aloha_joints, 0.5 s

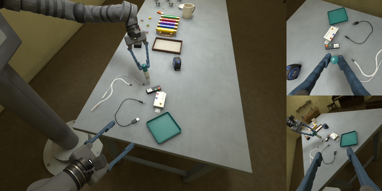R joints 21 73 -33 105 -68 39 -46, 555 -299 147, 54 71 -45, 63 -69 -35, 84. L joints 56 27 -49 82 96 -89 158, 663 80 117, 25 -50 -83, -97 -11 -23, 23. Camera 627 -498 648, 3 59 -81, 100 -6 -1
[0.979, 0.475, -0.852, 1.435, 1.676, -1.561, 2.755, 0.18, 0.361, 1.269, -0.584, 1.837, -1.191, 0.682, -0.802, 0.68]

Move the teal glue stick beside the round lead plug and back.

[1.129, 0.515, -0.878, 1.110, 1.950, -1.818, 2.770, 0.00, 1.019, 0.880, -1.070, 1.821, -2.232, 1.251, 0.060, 0.35]
